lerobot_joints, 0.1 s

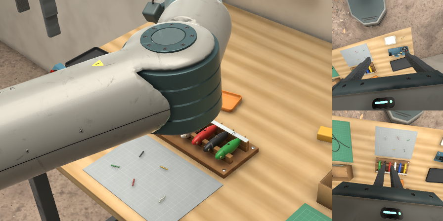R joints 91 16 -91 72 -88 91 -129, 708 -69 176, -2 -1 -100, -9 100 0, 19. L joints 98 45 -85 111 -81 98 -113, 559 228 269, 0 0 -100, 0 100 0, 128. Torso joints 713. Camera 224 -736 770, 42 67 -61, 81 -59 -8
{"right_j1.pos": 91.4, "right_j2.pos": 16.3, "right_j3.pos": -90.9, "right_j4.pos": 72.1, "right_j5.pos": -88.1, "right_j6.pos": 90.6, "right_j7.pos": -129.3, "right_grip.pos": 14, "left_j1.pos": 98.3, "left_j2.pos": 45.0, "left_j3.pos": -84.9, "left_j4.pos": 110.8, "left_j5.pos": -80.7, "left_j6.pos": 98.1, "left_j7.pos": -113.2, "left_grip.pos": 100, "t1.pos": 713.0}

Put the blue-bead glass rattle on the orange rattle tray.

{"right_j1.pos": 87.9, "right_j2.pos": 8.1, "right_j3.pos": -92.1, "right_j4.pos": 58.5, "right_j5.pos": -90.8, "right_j6.pos": 86.7, "right_j7.pos": -136.0, "right_grip.pos": 14, "left_j1.pos": 98.3, "left_j2.pos": 45.0, "left_j3.pos": -84.9, "left_j4.pos": 110.8, "left_j5.pos": -80.7, "left_j6.pos": 98.1, "left_j7.pos": -113.2, "left_grip.pos": 100, "t1.pos": 712.9}
